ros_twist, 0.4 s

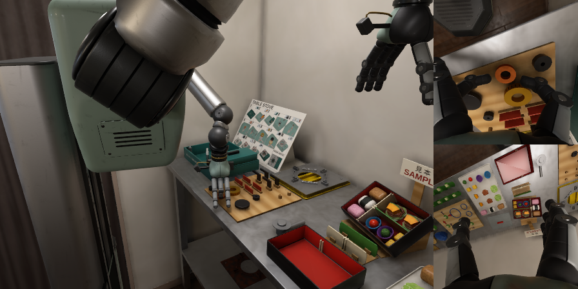R 550 -103 1334, 0 0 -100, 0 100 0, 126, tips 0 -75 145, 23 74 147, 0 74 147, -23 74 147. L 288 368 874, 0 1 -100, 13 99 1, 46, tips 0 33 129, 23 -100 131, 0 -31 130, -23 -103 129. Base. Camera 99 -581 1432, 18 92 -34, 98 -20 -3

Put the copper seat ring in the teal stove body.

right_twist: {linear: {x: 0.000, y: 0.000, z: 0.000}, angular: {x: 0.00, y: 0.00, z: 0.00}}
right_gripper: {position: 0.126}
right_thumb: {thumb_x: 0.000, thumb_y: 0.000, thumb_z: 0.000}
right_index: {index_x: 0.000, index_y: 0.000, index_z: 0.000}
right_middle: {middle_x: 0.000, middle_y: 0.000, middle_z: 0.000}
right_ring: {ring_x: 0.000, ring_y: 0.000, ring_z: 0.000}
left_twist: {linear: {x: 0.003, y: -0.002, z: -0.029}, angular: {x: -0.03, y: 0.00, z: 0.00}}
left_gripper: {position: 0.046}
left_thumb: {thumb_x: 0.000, thumb_y: 0.000, thumb_z: 0.000}
left_index: {index_x: 0.000, index_y: 0.000, index_z: 0.000}
left_middle: {middle_x: 0.000, middle_y: 0.000, middle_z: 0.000}
left_ring: {ring_x: 0.000, ring_y: 0.000, ring_z: 0.000}
cmd_vel: {linear: {x: 0.000, y: 0.000}, angular: {z: 0.000}}
